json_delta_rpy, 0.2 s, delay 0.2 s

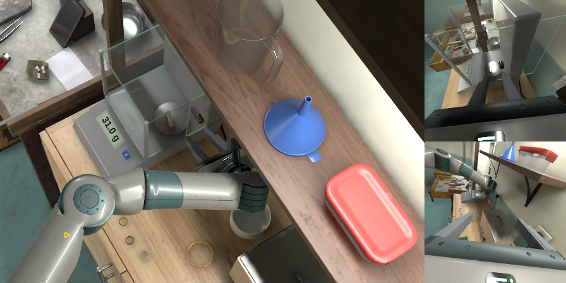R 605 -39 400, 45 81 -37, 89 -43 14, 128. L 759 546 191, 5 79 -61, 100 -6 0, 38. Camera 340 70 1720, 27 27 -92, 84 -53 9

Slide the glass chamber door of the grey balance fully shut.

{"left": {"position": {"x": -0.1, "y": -0.2, "z": 0.3}}}
